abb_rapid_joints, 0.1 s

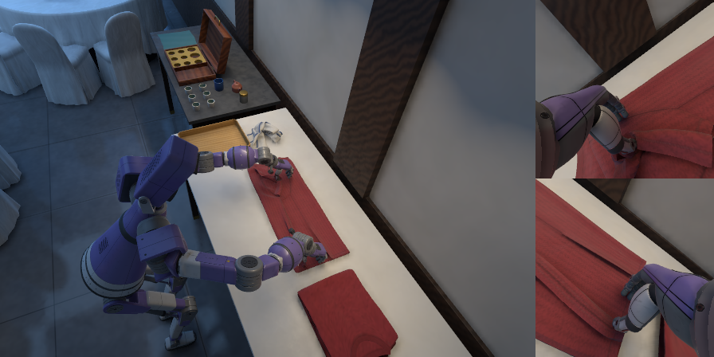R joints -54 141 61 68 87 -43 36, 670 -262 32, -13 0 -99, 99 0 -13, 44, tips 15 17 124, 21 76 126, 4 76 125, -13 77 122. L joints 97 23 -56 47 45 -55 21, 753 218 36, 5 -1 -100, -100 0 -5, 44, tips 15 -17 124, 21 -76 126, 4 -76 125, -12 -77 122. Torso joints 381. Base. Camera 150 -870 1416, 28 60 -75, 92 -38 4
T_ROB_R: MoveAbsJ [-54.0,141.3,61.2,67.9,86.6,-43.1,35.6], vmax, fine, tool0;
T_ROB_R: g_MoveTo 44.0;
T_ROB_R: Set_thumb [15.1,17.4,124.5];
T_ROB_R: Set_index [21.1,76.3,125.7];
T_ROB_R: Set_middle [4.0,76.3,125.3];
T_ROB_R: Set_ring [-12.9,76.8,121.9];
T_ROB_L: MoveAbsJ [97.5,23.3,-55.5,47.4,44.9,-54.9,21.1], vmax, fine, tool0;
T_ROB_L: g_MoveTo 44.1;
T_ROB_L: Set_thumb [15.2,-17.2,124.4];
T_ROB_L: Set_index [21.1,-76.3,125.7];
T_ROB_L: Set_middle [3.9,-76.4,125.0];
T_ROB_L: Set_ring [-12.2,-77.1,121.6];
Set_torso [380.9];
Set_base [0.0,0.0,0.0];

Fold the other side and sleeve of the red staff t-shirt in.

T_ROB_R: MoveAbsJ [-54.4,141.5,60.4,68.0,82.4,-39.0,39.2], vmax, fine, tool0;
T_ROB_R: g_MoveTo 43.8;
T_ROB_R: Set_thumb [15.0,17.6,124.4];
T_ROB_R: Set_index [20.8,76.7,125.5];
T_ROB_R: Set_middle [3.7,76.4,125.2];
T_ROB_R: Set_ring [-13.0,76.6,121.8];
T_ROB_L: MoveAbsJ [96.2,23.7,-55.4,48.4,42.1,-50.4,23.0], vmax, fine, tool0;
T_ROB_L: g_MoveTo 44.5;
T_ROB_L: Set_thumb [14.9,-16.7,124.7];
T_ROB_L: Set_index [21.2,-76.6,125.5];
T_ROB_L: Set_middle [4.0,-76.6,125.2];
T_ROB_L: Set_ring [-12.8,-77.1,122.2];
Set_base [0.2,0.1,0.0];
